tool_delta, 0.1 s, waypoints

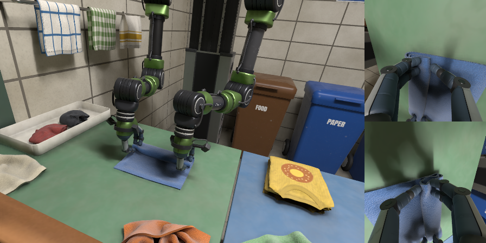R -147 439 678, 16 90 40, 33 -43 84, 18, tips 0 -17 145, 12 17 147, -12 17 146. L 49 441 601, 15 91 40, -33 42 -84, 18, tips 0 18 146, 12 -16 147, -12 -17 147. Base. Camera 1273, 4 43 90, 100 -8 0

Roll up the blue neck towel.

R501498500501500500484t500509497i500493498m500493499 L500501501499500500499t500499500i500500500m500500500 B500500500
